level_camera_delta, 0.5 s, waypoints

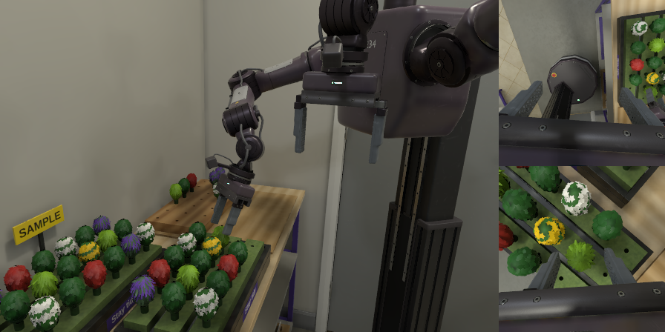R -63 393 825, -34 92 -18, -48 0 87, 62. L 142 129 557, 0 100 0, -88 0 48, 110. Base. Camera 546, 1 28 96, 100 -2 0

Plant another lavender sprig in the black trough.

R491464597500500500500 L500500501500500500500 B500500500
